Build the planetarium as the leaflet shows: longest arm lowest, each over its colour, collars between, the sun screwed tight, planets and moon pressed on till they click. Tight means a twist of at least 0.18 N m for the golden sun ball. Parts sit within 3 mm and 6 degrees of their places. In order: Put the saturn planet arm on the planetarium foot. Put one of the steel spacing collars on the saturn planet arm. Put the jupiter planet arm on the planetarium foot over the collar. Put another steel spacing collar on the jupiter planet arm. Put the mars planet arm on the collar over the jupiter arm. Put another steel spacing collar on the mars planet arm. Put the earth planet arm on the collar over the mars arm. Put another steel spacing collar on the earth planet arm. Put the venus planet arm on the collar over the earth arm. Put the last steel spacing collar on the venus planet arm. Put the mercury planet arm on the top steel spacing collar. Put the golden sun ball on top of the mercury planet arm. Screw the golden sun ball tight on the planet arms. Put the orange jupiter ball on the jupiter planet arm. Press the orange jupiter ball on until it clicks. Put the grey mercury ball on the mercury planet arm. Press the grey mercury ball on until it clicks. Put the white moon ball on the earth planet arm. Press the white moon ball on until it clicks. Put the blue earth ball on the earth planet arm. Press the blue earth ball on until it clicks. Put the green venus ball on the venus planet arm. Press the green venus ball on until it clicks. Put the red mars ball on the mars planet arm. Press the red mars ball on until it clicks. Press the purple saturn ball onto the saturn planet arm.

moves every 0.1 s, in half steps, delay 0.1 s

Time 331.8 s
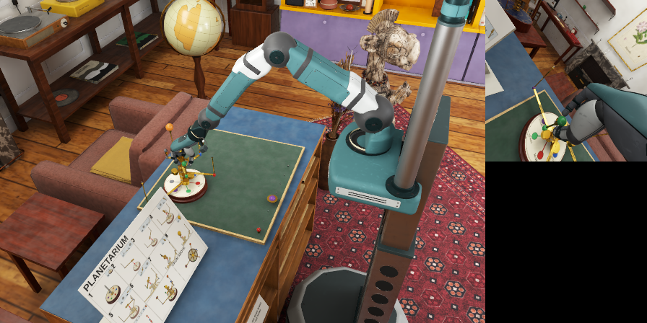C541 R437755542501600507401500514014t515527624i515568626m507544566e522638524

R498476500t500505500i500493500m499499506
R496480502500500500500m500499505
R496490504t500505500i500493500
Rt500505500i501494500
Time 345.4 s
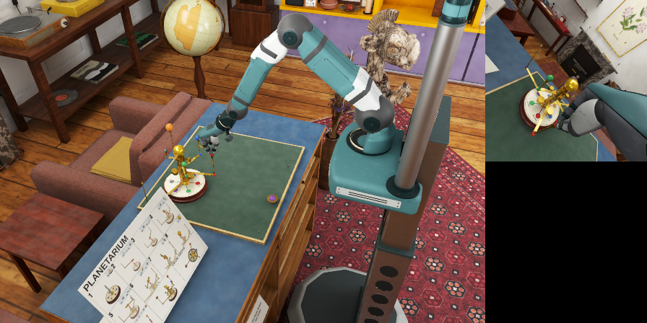C541 R461753555501600507404499528000t515540624i518551626m506544566e532627530

Rt498453500i498552499m500499507
Rt501459497m500500506
Rt501473495m500500502
Ri500511497m500500502
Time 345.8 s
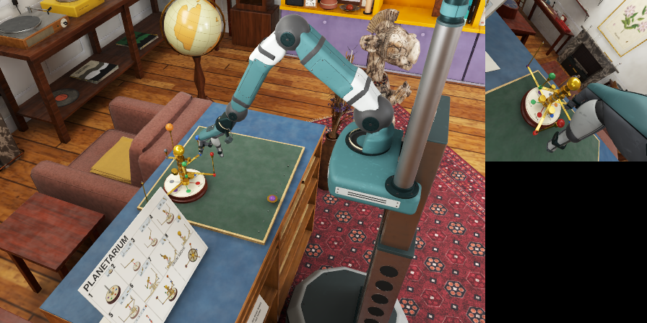C541 R461755555502600506404500528054t514500626i515595627m506543573e532628531

Rm500500501
hold
hold
hold
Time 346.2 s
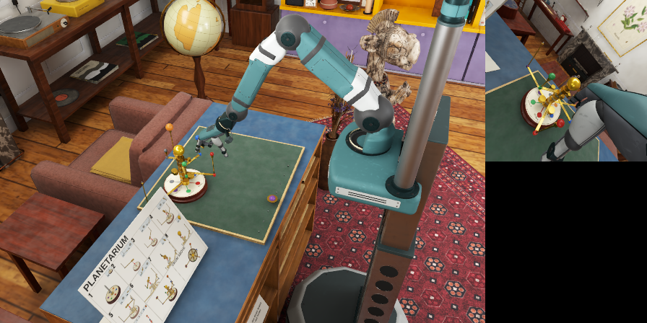C541 R461755555502600507404500528072t515488623i516606624m506543574e532628531

R500488500t500510502i499495502
R500476498t501516501i500489502
R507476490500498500500t501516498i500489501
R520488477500496500500t500512494i500487497
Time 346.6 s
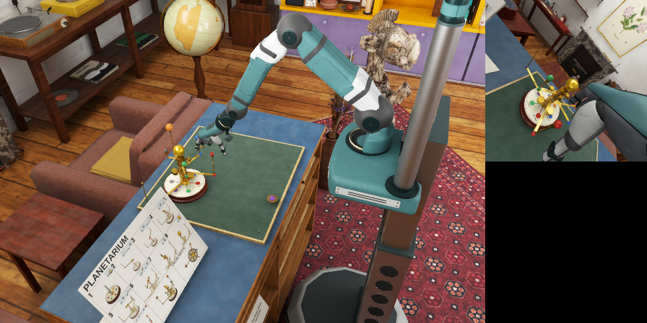C541 R461752555502600507404500528061t515496624i515601625m506543574e533627530

R543502457500494500500t500511487i500489491
R566512441498494500500t500510485i500486483
R587528438t501512488i501489485
R600542447496500500500t500507494i501490491
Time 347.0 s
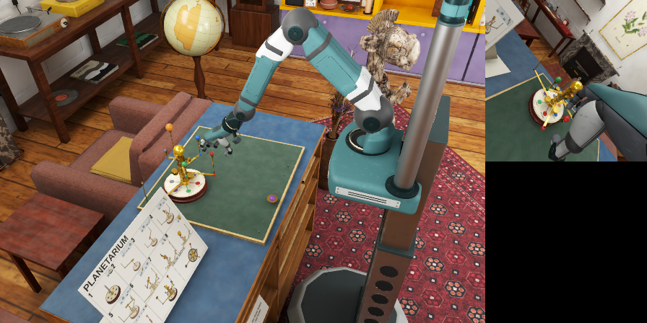C541 R471752545501600506403499524033t516514611i515580613m506543574e537621526

R601558459496504500500t500503497i501497497
R600568471496506500500t501504499i501495500
R598578479496510500500t500502499i500499499m500500499
R595582487496512500500t500503500i500497500m500500499
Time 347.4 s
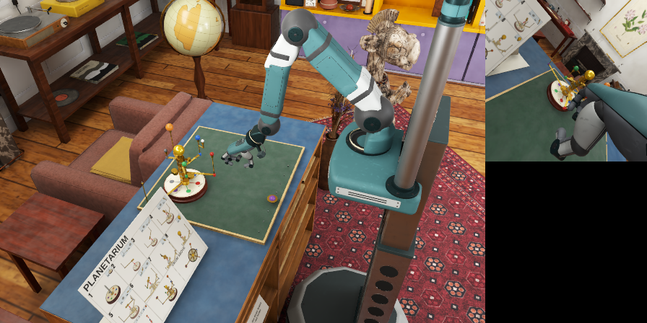C541 R490762538501600504404500527024t516519606i517574608m506543574e534624526

R591588492496512500500t500499500
R586590498496514502500t500501499i500496499m500500498
R576584501498514502500t500498500i500499500m500500501
R562574502498512500500t500502499i500497499m500500499
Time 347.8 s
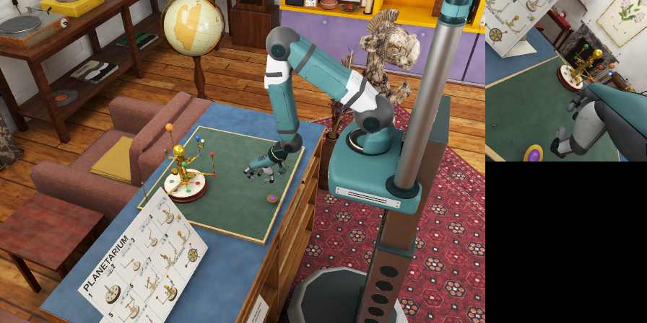C541 R508779536500600501406500535021t516521606i517571607m506543573e524640534

R544558503498508500500t501501501i500501501m500500501
R526540504500506500500m500500501
R512520503
R504508502i500501500
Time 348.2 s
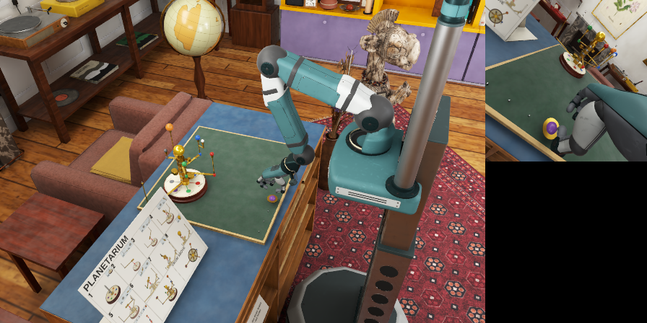C541 R518791536500600500409500541019t517522607i517570608m506543574e518657541

hold
hold
R500514500
R500528500
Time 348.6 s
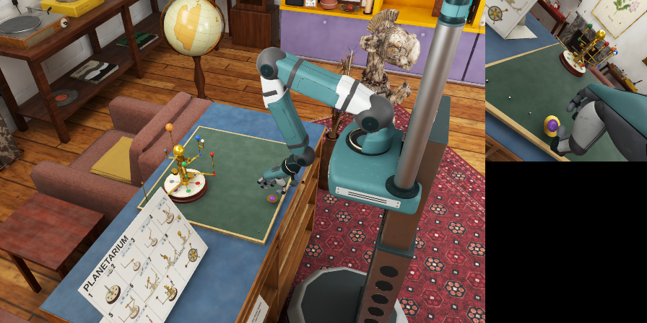C541 R519792536500600500409500541020t517523607i517571608m506543574e518657541

R498542500
R498546500
R500540500
R500528500t500505500i500495500
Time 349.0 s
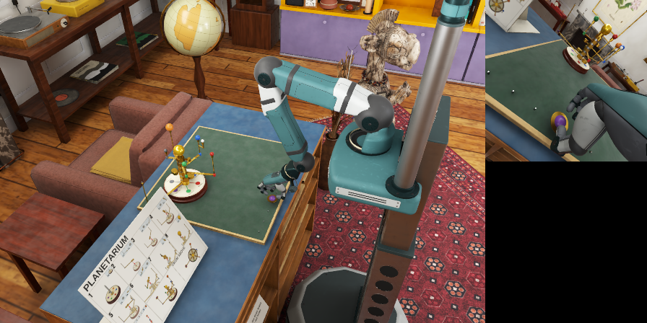C541 R518800536500600500409500541020t517523607i517571608m506543574e516667542

R500518500
Ri500495500
R500506500i500495500
Ri500495500
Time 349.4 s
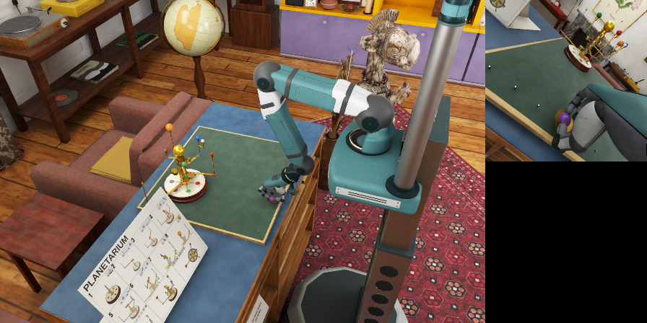C541 R518802536500600500409500541013t517527607i517566607m506543574e515669542

R500506500t500502500
Rt500500499i500500501
Ri500499499m500500499
Rt500503498i500496498m500500497
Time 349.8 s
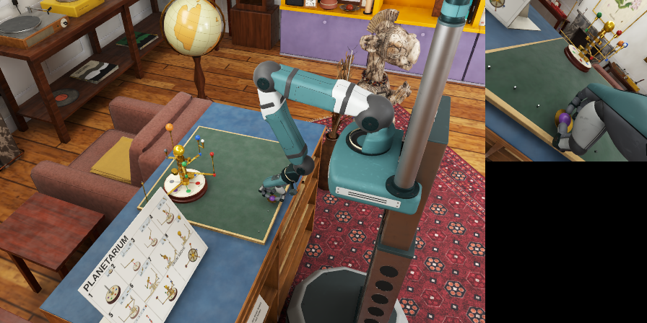C541 R518802536500600500409500541011t517528606i518564608m506543574e515669542

Rt501504499i501495498
Rm500500497
Rt500504498i501494498m500500497
R500504500m500500497
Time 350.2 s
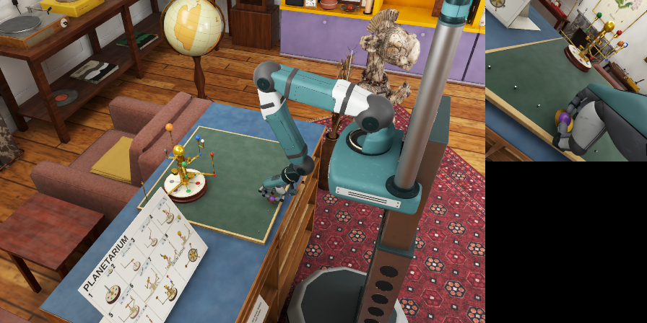C541 R518802536500600500409500541011t517528606i518565607m506543570e515670542

R500492500m500500497
R498478500500500500500
R492460497500498500500t500504498m500500497
R484450493500496500500
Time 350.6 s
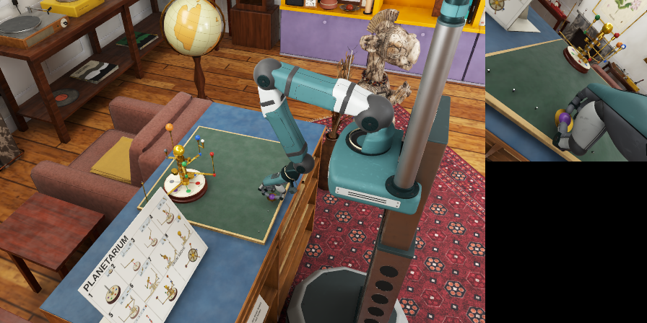C541 R518798536500600500409500541011t517529606i518565608m506543567e516664541

R467448486500492500500i501493497m500500497
R453450483500488500500
R445452482500488500500m500501498
R441454482500488500500
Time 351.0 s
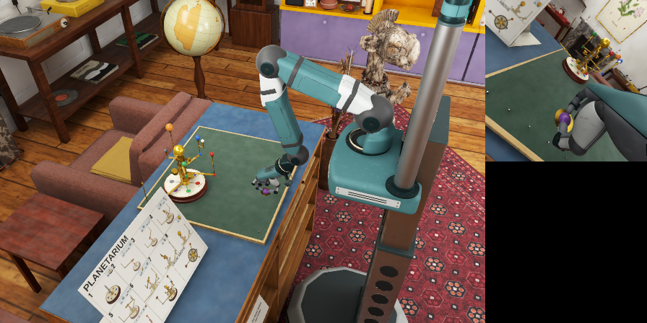C541 R509787533500600500406500534011t517528606i518565608m506544564e518650534

R437456483500490500500
R437458485500490500500
R435458487500492500500
R435460489500492500500
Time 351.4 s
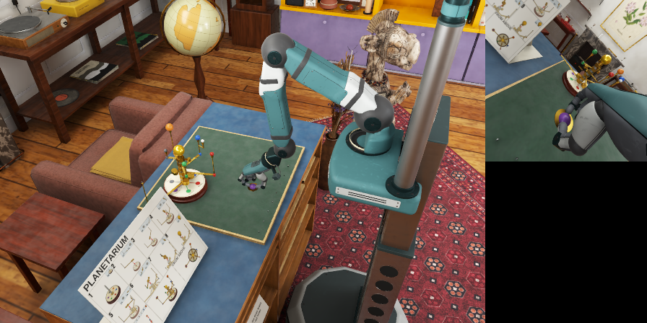C541 R496778530500600500404500528011t517528607i518565608m506544564e523638527

R435460489500494500500
R434462491500494500500
R432462493500494500500
R432462495
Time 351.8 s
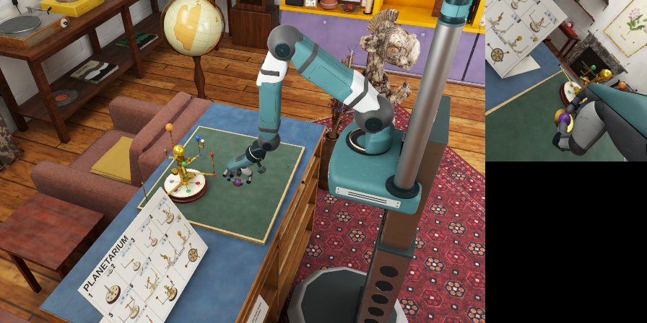C541 R485770529500600500403500524011t517528607i518565608m506544564e526632523

R432464495500496500500
R432464497500496502500
R432466499500496502500
R430468499
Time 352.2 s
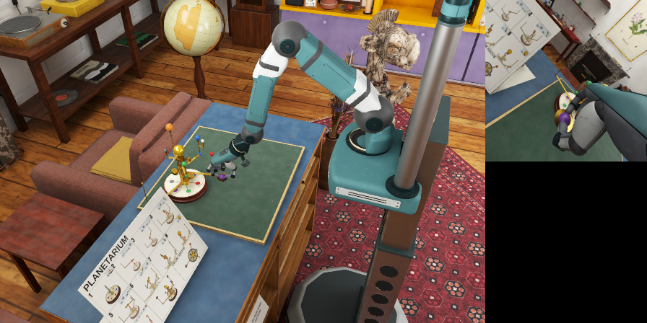C541 R469761529500600500402500520011t517528607i518565608m506544564e529628520

R430470499500496500500
R430470499
R428472499500496500500
R428476499
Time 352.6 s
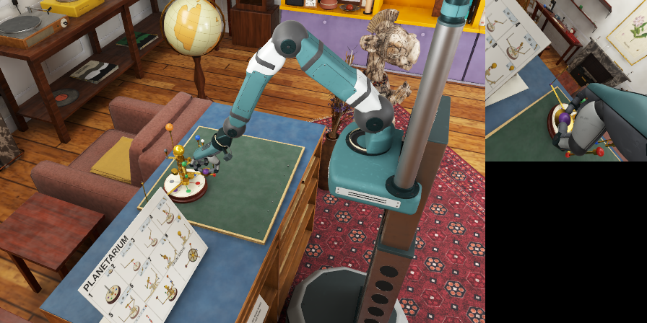C541 R454755528500600500402500518011t517528607i518565608m506544564e528628519

R426478499500498502500
R426480499500498502500
R424484497
R424486497500496500500
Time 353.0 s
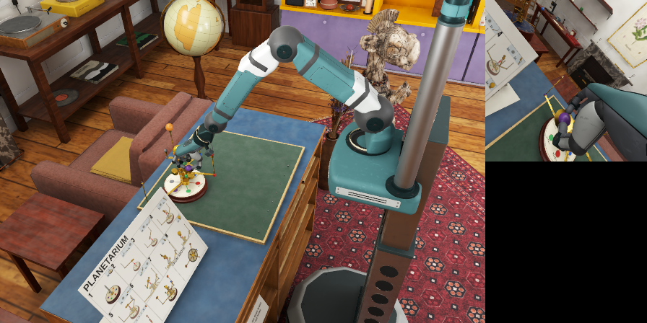C541 R439750528500600500401500517011t517528607i518565608m506544564e525632518

R424492495
R424496495500496502500
R422500492
R422502490500496502500
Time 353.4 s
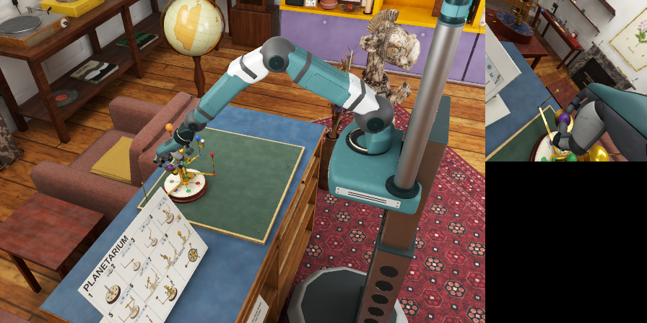C541 R425749527500600500401500514011t517528607i518565608m506544564e520638518

R423506486
R427512485500496502500
R429518485500496502500
R435520485500496502500
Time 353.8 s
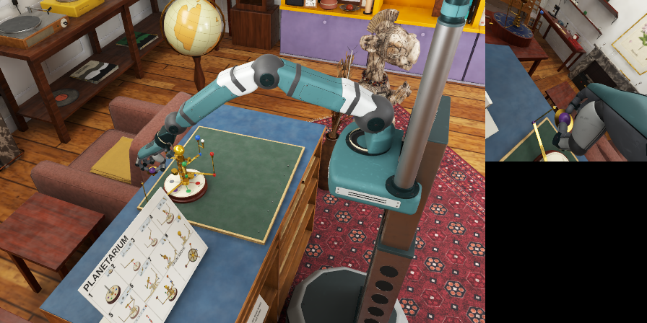C541 R409750525500600500401500512011t517528607i518565608m506544564e514651516

R449520486
R467518490500498502500
R484512493
hold
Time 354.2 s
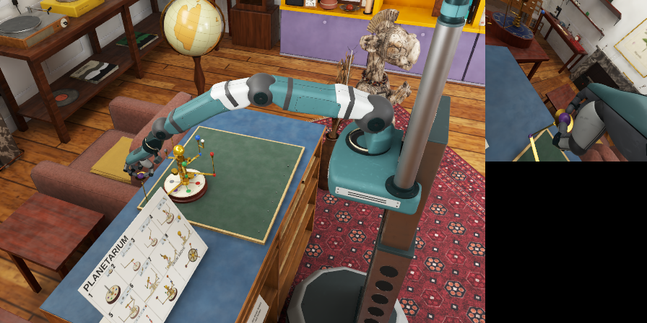C541 R400754522500600500401500510011t517528607i518565608m506544564e509666515

hold
hold
R500502502
R500504502
R500508502
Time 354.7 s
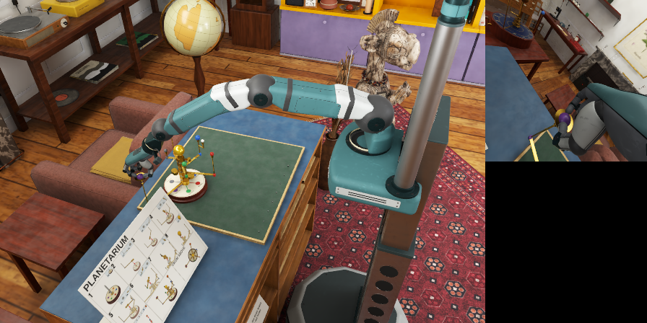C541 R399754522499600500401499510011t517528607i518565608m506544564e509666515

R500512502
R500512502
R500510502
hold
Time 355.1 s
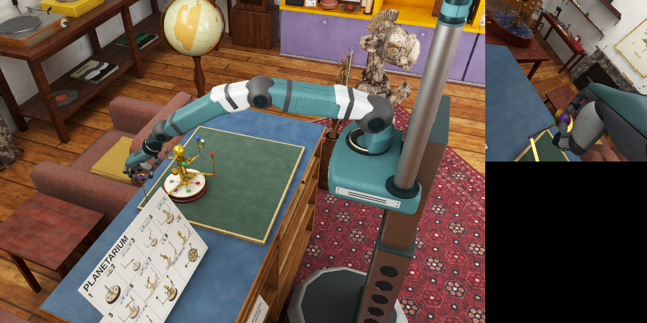C541 R399756522499600500401499510011t518528607i518564608m506544564e508667515

hold
R500504500
hold
hold
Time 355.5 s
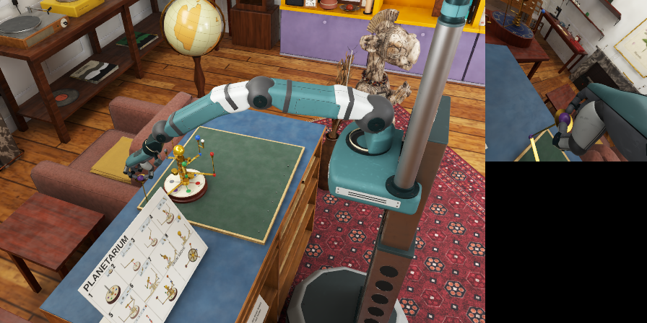C541 R399756523499600500401499510011t518528607i518564608m506544564e508668515

R500506500
R500510500
R500512500
R500516500
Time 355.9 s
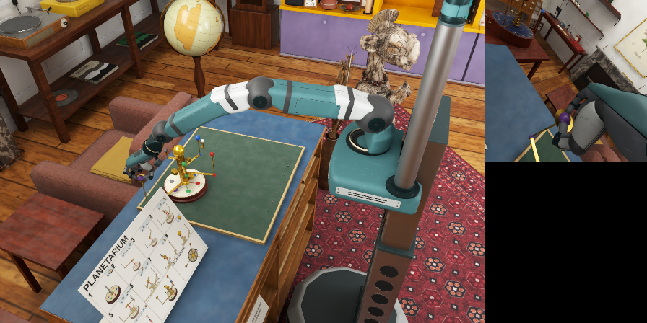C541 R399756522499600500401499510011t518528606i518565608m506544564e508668515

R500520500500500498500
R500524500
hold
Rt499503499m500501499
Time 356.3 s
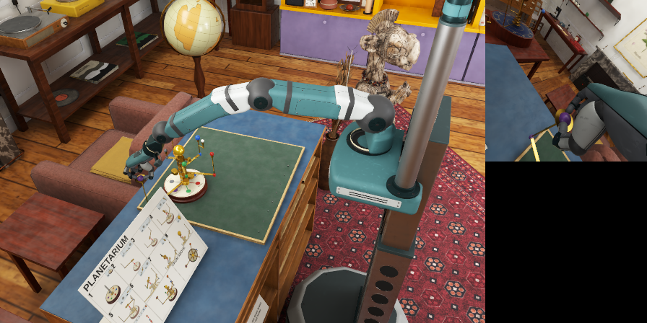C541 R399757522499600500401499510012t518528606i518565607m506545563e508669515

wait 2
R500516502
R500510502
R500506502
R500502500t499503499i501495498
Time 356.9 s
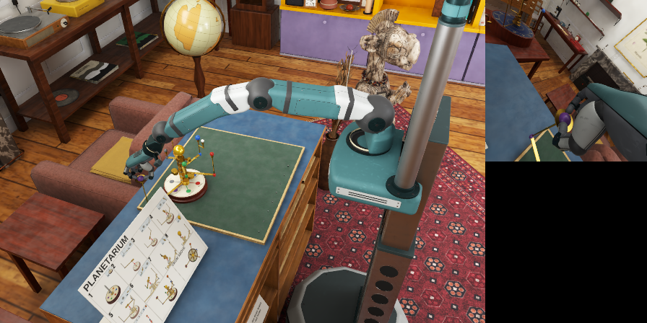C541 R399757522500600500401500510012t518528606i518565607m506545563e508669515

R500500500t500501499i500498499
Rt500499500i500501500
R500500500t500496500i500504500
Rt499495501i499505500
Rt499496500m500499503
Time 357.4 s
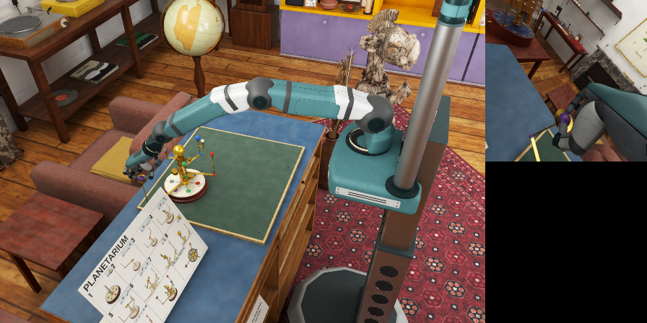C541 R399756522500600500401500510015t517526606i518567607m506545563e508668515

Rm500499506
R500500500i500501500
R500486500i500501500m500500506
R500468500t499495500i499506500m500500505
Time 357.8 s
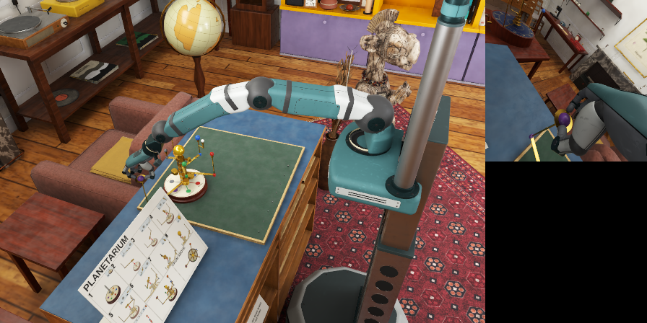C541 R399756522500600500401500510019t517523606i517570607m506544568e508668515

R498444500t498489505i498512505m500499505
R498426500t499489505
R504422496
R516430495m500500501
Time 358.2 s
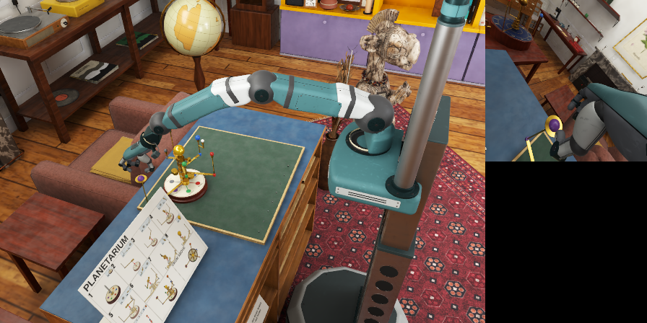C541 R399744522500600500401500510034t515513611i515581612m506543574e511658515

R534456496
R546486499
R540512501
R524524502
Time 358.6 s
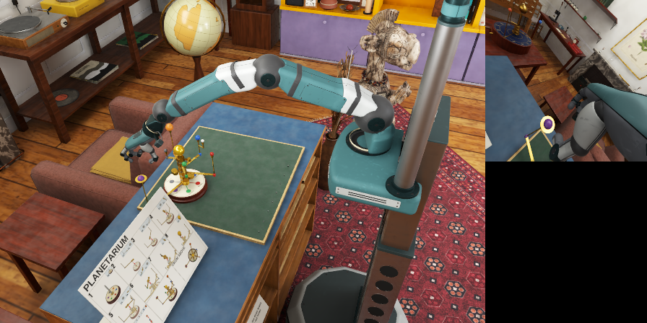C541 R406736522499600500401499510036t515511611i515582612m506543574e515647515

R508522501
hold
R500502500
hold
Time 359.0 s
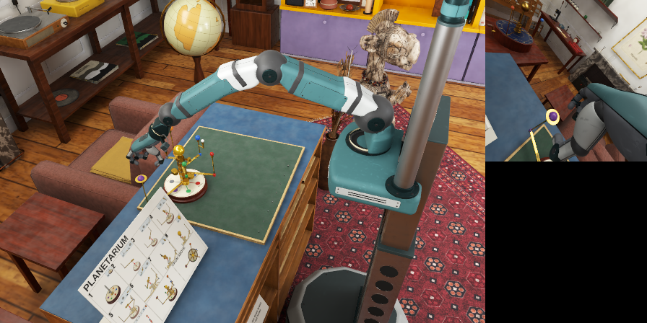C541 R408739522500600500401500510036t515511611i515582612m506543574e515647515

hold
hold
hold
hold
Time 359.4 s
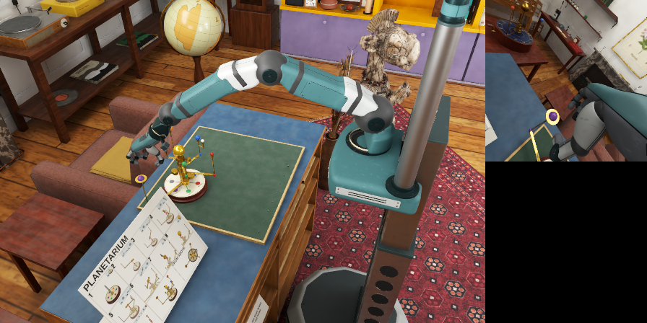C541 R408739522500600500401500510036t515511611i515582612m506543574e515647515

hold
hold
hold
hold
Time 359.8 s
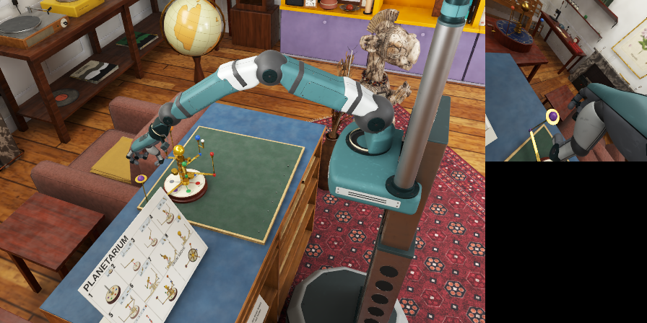C541 R408739522500600500401500510036t515511611i515582612m506543574e515647515

done
